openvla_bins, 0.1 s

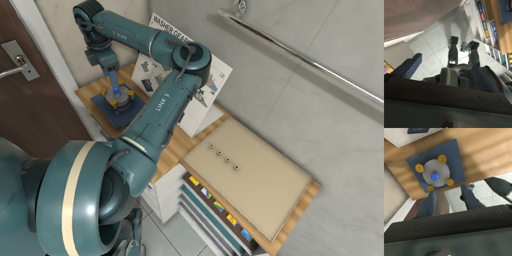R -273 -167 691, -8 57 82, 61 68 -41, 55. L -609 -132 310, -8 57 82, 100 3 7, 110. Base. Camera 679, 8 -57 -82

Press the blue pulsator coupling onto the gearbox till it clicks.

133 139 115 130 125 123 220 128 128 128 128 128 128 255 128 128 128
